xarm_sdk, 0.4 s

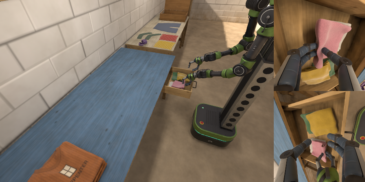R 438 -106 852, 44 0 -90, -90 -1 -44, 42, tips 0 -30 146, 12 29 147, -12 29 147. L 470 61 742, 44 0 -90, 90 1 44, 10, tips 0 14 145, 12 -13 146, -12 -13 146. Base. Camera 482 1379 1725, 30 -69 -67, -92 -38 -2
right.set_servo_cartesian([437.9, -105.9, 852.1, -153.9, -0.1, -89.7])
right.set_gripper_position(285)
right.move_thumb(0.0, -30.2, 145.6)
right.move_index(11.5, 29.0, 146.7)
right.move_middle(-11.5, 29.4, 146.6)
left.set_servo_cartesian([470.3, 61.1, 741.7, 154.2, 0.3, 90.4])
left.set_gripper_position(68)
left.move_thumb(0.0, 14.3, 145.0)
left.move_index(11.5, -13.3, 146.4)
left.move_middle(-11.5, -12.6, 146.3)
base.move(0.0, 0.0, 0.0)

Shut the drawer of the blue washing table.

right.set_servo_cartesian([437.9, -105.8, 852.2, -153.9, -0.1, -89.7])
right.set_gripper_position(283)
right.move_thumb(0.0, -30.8, 145.2)
right.move_index(11.5, 28.9, 146.7)
right.move_middle(-11.5, 29.0, 146.5)
left.set_servo_cartesian([468.4, 61.7, 751.3, 154.1, 0.3, 90.4])
left.set_gripper_position(288)
left.move_thumb(0.0, 30.5, 145.3)
left.move_index(11.5, -28.7, 146.6)
left.move_middle(-11.5, -29.7, 146.4)
